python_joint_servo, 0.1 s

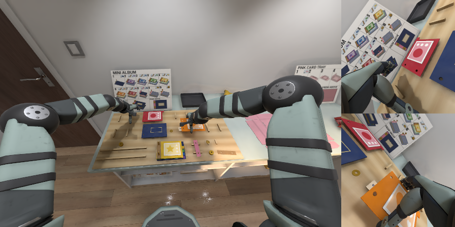R joints 127 14 29 103 28 12 -9, 575 -146 75, 2 0 -100, 100 1 2, 81, tips 13 -19 99, 18 93 102, 3 87 105, -10 89 102. L joints 115 24 36 75 23 -8 -43, 660 196 80, 0 -1 -100, -97 26 0, 81, tips 12 23 96, 18 -101 97, 3 -102 98, -11 -102 94. Torso joints 680. Base. Camera 137 -4 615, 70 -4 -71, -6 -100 0
right.servo_j([2.221, 0.249, 0.498, 1.791, 0.494, 0.207, -0.154])
right.gripper.move(0.081)
right.move_thumb(0.013, -0.019, 0.099)
right.move_index(0.018, 0.093, 0.102)
right.move_middle(0.003, 0.087, 0.105)
right.move_ring(-0.010, 0.089, 0.102)
left.servo_j([2.010, 0.414, 0.624, 1.302, 0.400, -0.140, -0.755])
left.gripper.move(0.081)
left.move_thumb(0.012, 0.023, 0.096)
left.move_index(0.018, -0.101, 0.097)
left.move_middle(0.003, -0.102, 0.098)
left.move_ring(-0.011, -0.102, 0.094)
torso.move(0.680)
base.move(0.000, 0.000, 0.000)

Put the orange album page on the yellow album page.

right.servo_j([2.250, 0.174, 0.566, 1.909, 0.575, 0.265, 0.002])
right.move_thumb(0.012, -0.015, 0.100)
right.move_index(0.018, 0.092, 0.102)
right.move_middle(0.003, 0.082, 0.106)
right.move_ring(-0.010, 0.086, 0.103)
left.servo_j([1.950, 0.341, 0.627, 1.126, 0.484, -0.140, -0.631])
left.move_ring(-0.011, -0.103, 0.095)
